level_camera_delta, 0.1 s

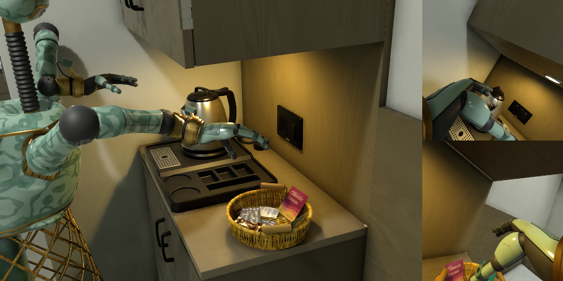R 60 389 891, 67 73 16, 68 -51 -53, 81, tips 13 -10 103, 18 89 104, 3 90 105. L -252 293 1156, 94 21 -27, -27 0 -96, 81, tips 13 10 103, 18 -89 104, 3 -89 105. Camera 582, -2 38 93, 100 6 0

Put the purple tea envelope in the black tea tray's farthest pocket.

R523509507489485502500 L500500500500500500500
